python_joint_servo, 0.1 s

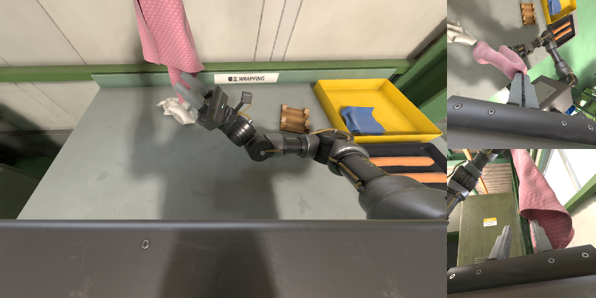R joints 57 17 -90 113 43 11 -126, 435 94 302, 13 70 70, 98 -19 0, 36. L joints 163 11 -140 64 -52 97 -53, 458 136 582, -3 -48 -88, -59 -70 40, 2. Torso joints 633. Base. Head 0 58. Camera 119 0 514, 53 0 -85, 0 -100 0
right.servo_j([0.986, 0.299, -1.575, 1.980, 0.744, 0.200, -2.202])
right.gripper.move(0.036)
left.servo_j([2.841, 0.189, -2.440, 1.115, -0.909, 1.685, -0.922])
left.gripper.move(0.002)
torso.move(0.633)
base.move(0.000, 0.000, 0.000)
head.move(0.001, 1.012)

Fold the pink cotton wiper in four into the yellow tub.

right.servo_j([1.001, 0.299, -1.565, 1.995, 0.737, 0.175, -2.199])
left.gripper.move(0.000)
